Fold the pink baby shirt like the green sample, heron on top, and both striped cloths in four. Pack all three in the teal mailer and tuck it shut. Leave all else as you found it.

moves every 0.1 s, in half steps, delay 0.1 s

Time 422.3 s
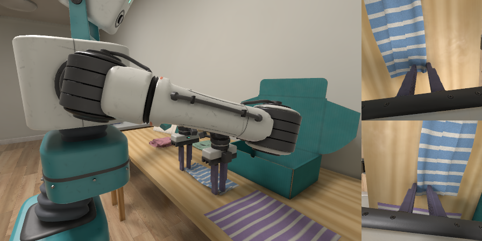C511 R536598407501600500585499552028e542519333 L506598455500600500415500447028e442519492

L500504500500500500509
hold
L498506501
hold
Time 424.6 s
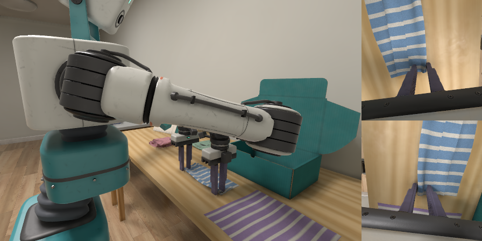C511 R535598407501600500585499552027e542519333 L506598455500600500415500447027e442519492

R500508500
R500508500498500501492 L500506500
hold
R499506498500500503504
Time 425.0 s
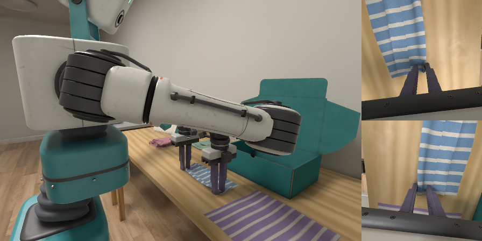C511 R536598407501600500586499552020e542519333 L506598455501600501415501447020e442519492

R499506498500500503497 L499506498498500501496
hold
R499506498498500501496 L500504500498500501495
hold
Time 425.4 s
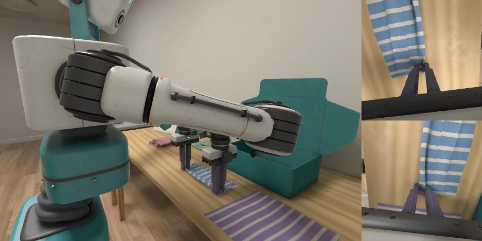C511 R536598407500600500586500552016e542519333 L506598455501600500415500447016e442519492

R499506498500500500495 L498506501501500502495
hold
R499506498498500501494 L497506500498500501494
R499506498498500501494 L497506500498500501494
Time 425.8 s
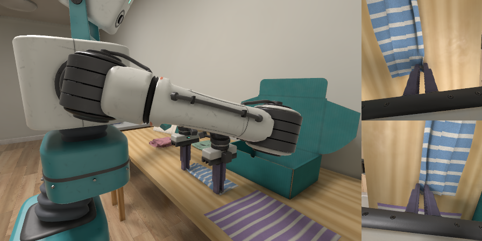C511 R536598407500600500586499552003e542519333 L506598455500600500415500447003e442519492

R500508497498500501495 L498508501501500502495
L498506501
R500506497
hold
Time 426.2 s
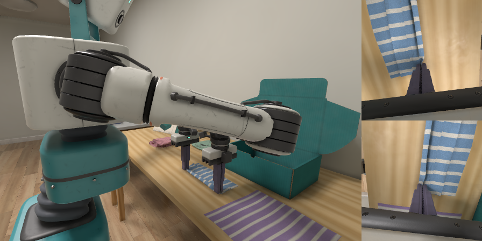C511 R536598407500600500586500552002e542519333 L506598455500600501415501447002e442519492

hold
R500508497
L498504501
hold
R500506497 L498506501
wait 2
R502498499 L500496503498500501500
R504486499 L501484504
R510464502 L505462509
R514444507 L509446511
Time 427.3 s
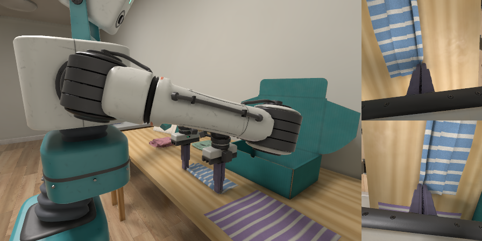C511 R536596407500600500586500552002e542517333 L507596455500600500415500447002e442517492

R519440510 L514442511
R520446512 L519444513
R524448517 L521448516
R528450518 L525450518
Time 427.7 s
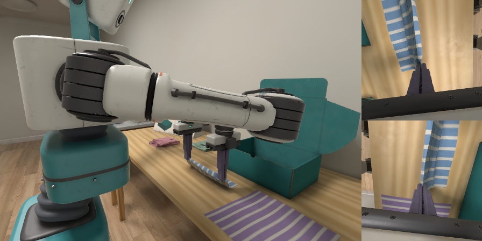C511 R540583410500600500586500552002e543511335 L510583458500600500415500447002e444511493

R533452522 L532454523
R536456522 L535458523
R528470518 L528470518
R517482512 L516482513
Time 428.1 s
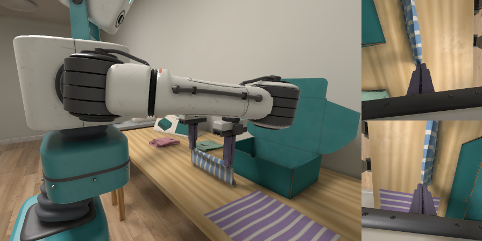C511 R547573415499600500586501552002e543506340 L517573462500600499415499447002e448507491

R509492505 L508492506
L503498503500500500500
hold
hold
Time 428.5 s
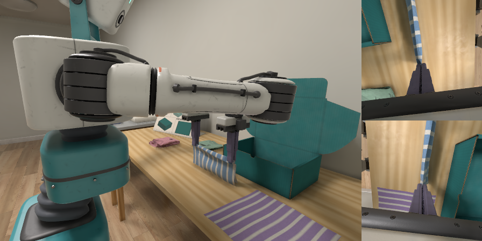C511 R549571416500600500585500552002e543506341 L519571464500600499415499447002e448506490

hold
hold
hold
hold
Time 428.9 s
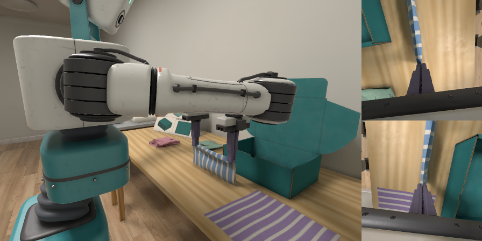C511 R549571416500600500586500552002e543506341 L519571464500600499415499447002e448506490

hold
L500500500
R499500498 L499500498
R493502495 L493502495502500499500
R487504490502500496500 L485504491503500497500
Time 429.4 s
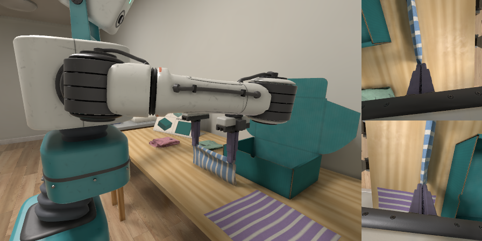C511 R548572415500600500586500552002e543506340 L518572463500600500415500447002e448506491

R473510483503500495500 L473510483505500496500
R461516475503500495500 L463516474505500493500
R459520472503500495500 L458522470505500493500
R459524472503502495500 L457526473503500495500
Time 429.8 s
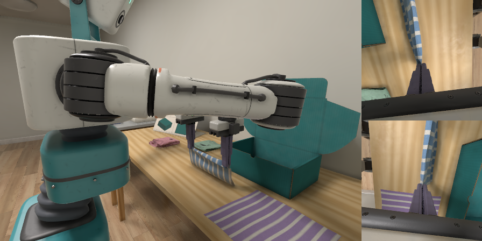C511 R541575411505600503585494552002e544508334 L511575458505600503415506447002e442508494

R460530473503500495500 L460528473503500495500
R463534474503500495500 L461532475
R464536475503500495500 L464536475503500497500
R465536477503500495500 L465538477503500495500
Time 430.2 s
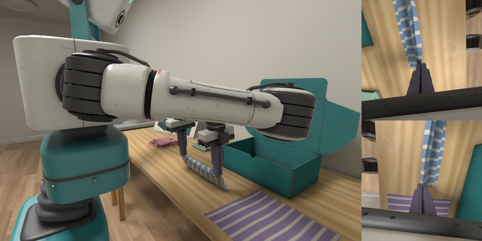C511 R533581405509599506585490551002e544510329 L503581453508600505416510447002e439511496

R468538477503500495500 L467540478505500493500
R469542478503500495500 L468542480503500495500
R471546480502500496500 L472544482503500495500
R475544482502500496500 L475544485
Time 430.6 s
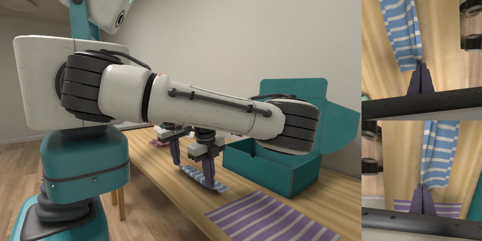C511 R525591400513599508585484551002e543517325 L495591448514599509416516448002e434517496

R483534488 L481534490502500499500
R491522492 L491522492502500499500
R496510495
R499504498
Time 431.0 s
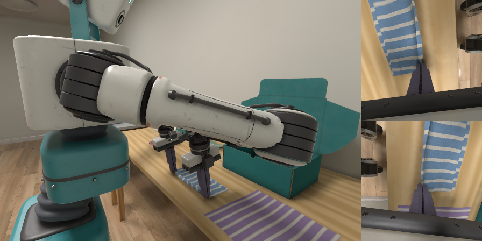C511 R522596399514599509585483551002e542519324 L492597446515598509416517448002e433520496

R502504499499500498500 L501500502
R502504499
hold
hold
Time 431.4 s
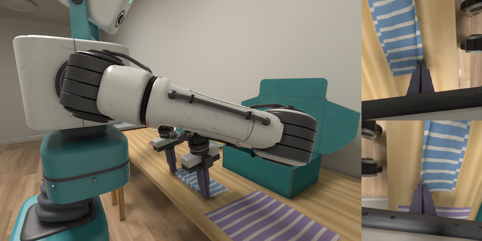C511 R522596399515598510584482551002e542520324 L492597446514598509416517448002e433520496

R498504494497500503510 L495500497498500504510
R492504491495500507522 L491498495497500505522
R491502492494500508500 L489498493495500507500
R491500492494500508500 L489498493495500507500
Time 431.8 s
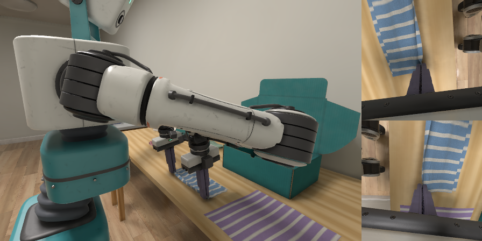C511 R521597397511599507585487551002e542520324 L491596445511599507416513447021e433520496

R493498495497500505500 L493500495
hold
hold
hold
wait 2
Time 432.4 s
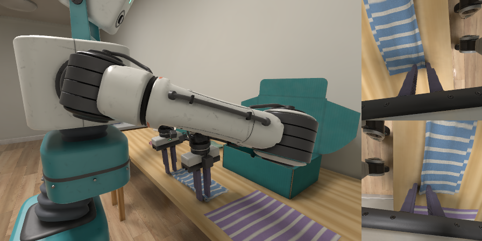C511 R520597397509599505585490551024e542520324 L490596445509599506416511447024e433520496

R493500498500500503500 L492500494498500504500
R484500493497500505507 L486498489496500508507
R480496488495500507500 L481496487495500509500
R481492490496500508511 L483494488494500508511
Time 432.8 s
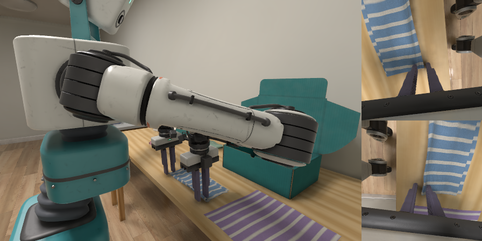C511 R517596395505600503585494551031e542520324 L487596443505600503415506447024e434520496

R489486493497502505500 L489488493497500505500
R497480497498504501500 L497480497500498503500
R502472499500504500500 L502470499500494500500
R503466497500506500505 L501464502500494500505e504478505
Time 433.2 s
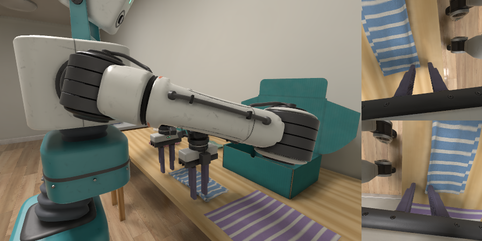C511 R516593394503600502587496550035e542519324 L486593442502600502416503446035e434519496

R505470496500506500500 L501470502500494500500
R504480499 L503478500
R503490500500502500500
hold
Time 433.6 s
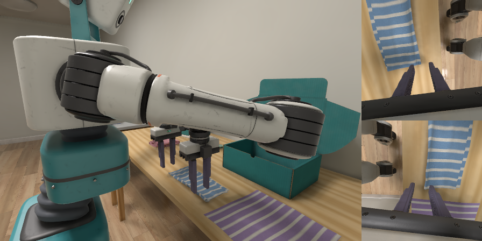C511 R517587394503600502588496547040e543516323 L486587442503600502418503443040e435516496

L500500500
hold
R500500500 L500500500500498500500
R503496497500504500500 L503498500500494500500
R509492498500510500504e502490496 L506494501500490500500
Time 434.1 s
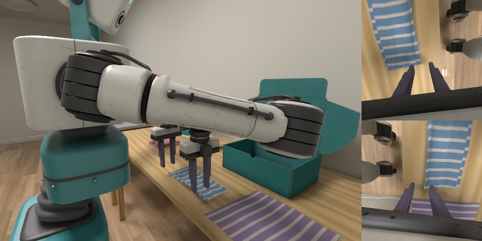C511 R517587394503600502589496546040e543516323 L486586442502600502419503441040e435516496

R515488496500520500500e502488493 L511488501499482498500
R521484494500528503500 L517484505499472498500
R525482493501530502500 L518484503499468498500
R526480494500530500507 L520484499500468500500
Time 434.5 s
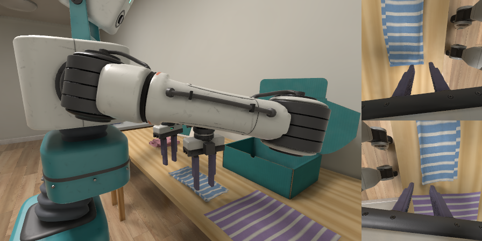C511 R521583392503600502596497528044e543513320 L490583442503600502431503427040e436515496

R523482494500528500500 L520486499500470500500
R523484494500528500500 L520486499499470498504
R523486494501528502500 L520488499499468498500
R523488494501528502506 L520490496499468498500
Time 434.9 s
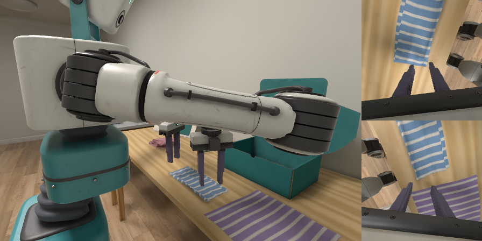C511 R527579391502600502600498507051e544512317 L494580442503600502451503413040e440514494

R523490494500528500500 L520492496499470498500
R523492494500528500500 L520494496500470500500
R523494494500528500500 L519496495500468500500
R522496492500526500506 L521498494499468498500
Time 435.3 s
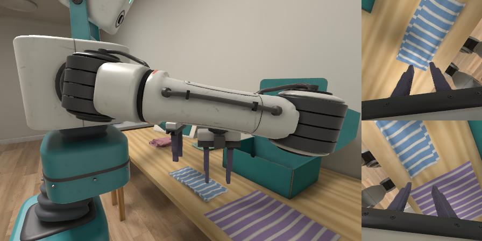C511 R532578389502600501599498485057e543511315 L498579441502600502474503404044e443515492

R522498492502526499500 L521500494499470498500
R522500495503526500500 L521500494500470500500
R522502495501526502500 L521500491500468500500
R521502494501526502507 L521500488499468498500
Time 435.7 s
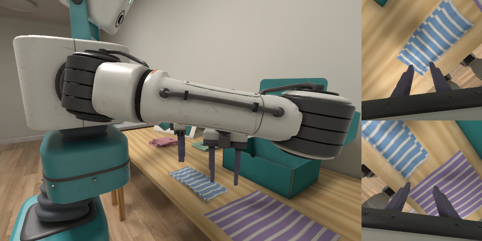C511 R537577388502600502594499465063e543511312 L503579439502600502498502400044e447516489

R521500494501524502500 L521502488497470500500
R521500494503524503500 L521502488498470501500
R522500495504524502500 L523502487500468500500
R522500495504524502506 L524502485500468500500
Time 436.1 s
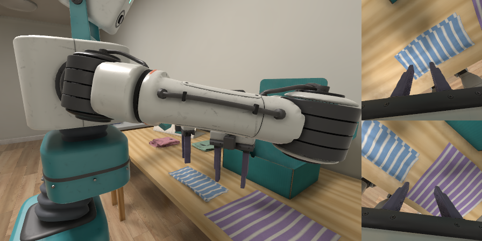C511 R541578387501600504585501448070e542512309 L508579436502600501522501402044e452517486

R521500494503524503500 L523502484498470501500
R519500495503524503500 L523504481497470500500
R519500495503522503500 L523506481498468501500
R519500495503520503504 L522506482498470501506
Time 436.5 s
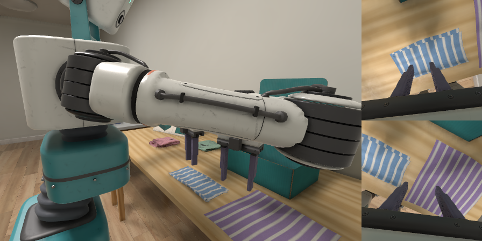C511 R546577385499600506574504433076e542512306 L513580432500600500545500411044e456518481

R515500496503516503500 L517504486500478500500
R509500498501510502500 L509502492500488500500
L505502496500494500500
hold
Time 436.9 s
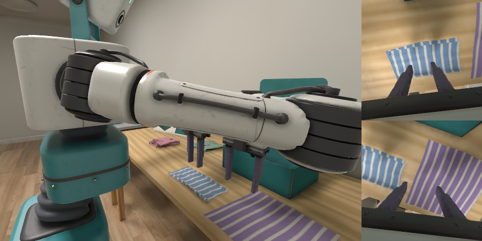C511 R548577385498600507568506427080e541512305 L515581430500600500555500417050e459519479

hold
hold
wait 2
L500516497
L501532494
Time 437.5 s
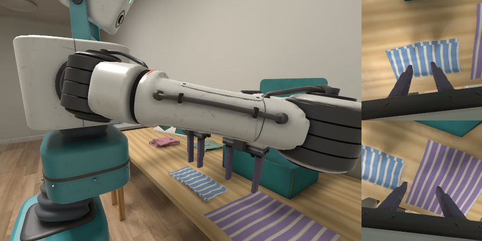C511 R548578385499600507569506427080e541512305 L516581430500600500555500417050e459519479

L502544493500498500500
L504548492499496498496
L501548492
L501538494500498500500
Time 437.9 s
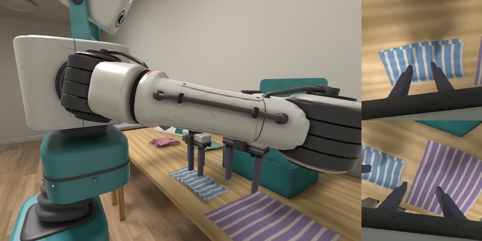C511 R548577385499600507569506428080e541512305 L516592428500600500557500418050e458524477

L500520497
hold
L500500500
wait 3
L500502500
L500504500
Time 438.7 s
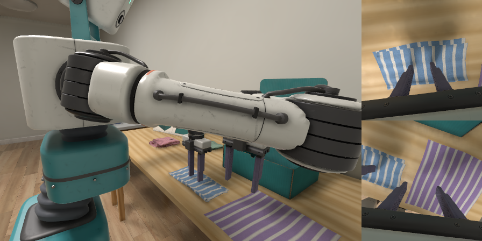C511 R548577385499600507569506428080e541512305 L516595428500600500557500418046e458526476

L500508500
L500510500
L500510500
L502510499
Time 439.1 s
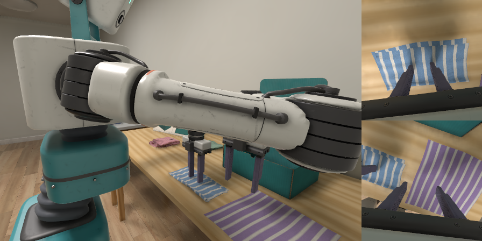C511 R548578385499600507569506428080e541512305 L516597428500600500557500418046e458526476

L502512499
L500510500
L500508500
hold
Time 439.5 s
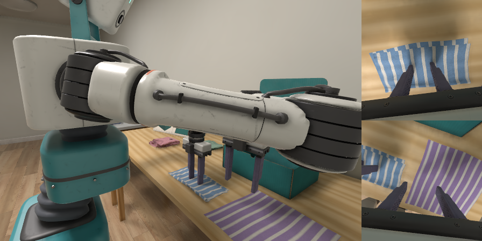C511 R548577385499600507569506428080e541512305 L516598427500600500557500418046e458527475

L500500500
hold
hold
hold
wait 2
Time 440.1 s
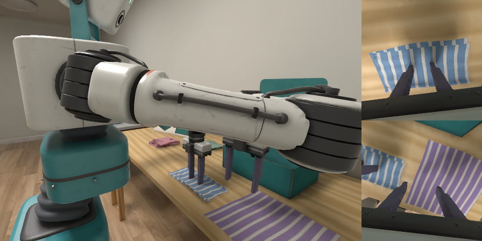C511 R548577385499600507569506428080e541512305 L516598427500600500557500418046e458527475

hold
L500502500
L500504500
hold
L500506500500500500493
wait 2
L500504500500500500504
L500504500500500500510
hold
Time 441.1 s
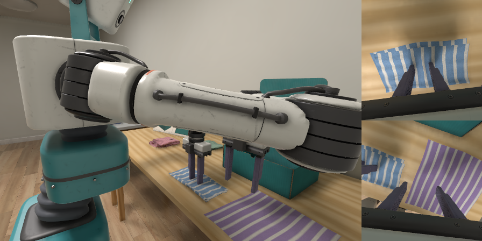C511 R548578385499600507569506428080e541512305 L516598427500600500557500418040e458527475

L498506501500500500496
hold
L498504501
hold
L498506501
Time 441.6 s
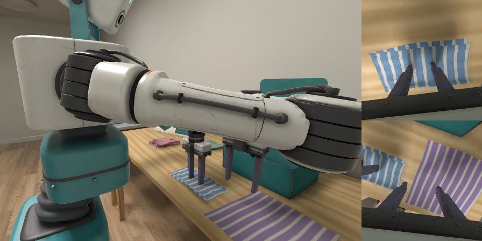C511 R548577385499600507569506428080e541512305 L516598427500600500557500418037e458527475

hold
L500506500500500500495
hold
L497506500500500500495
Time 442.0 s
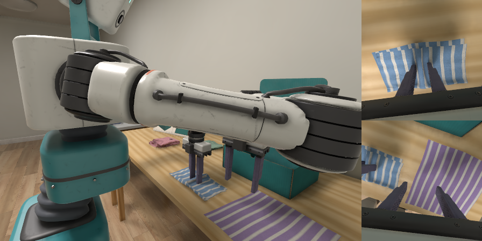C511 R548577385499600507569506428080e541512305 L516598427500600500557500418031e458527475

hold
L498504501498500501495
L500506500
L500506500500500500495
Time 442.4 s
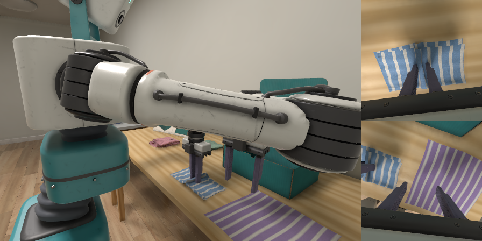C511 R548577385499600507569506428080e541512305 L516598428500600500557500418022e458527475

hold
L498506501500500500495
hold
L499504498500500500496
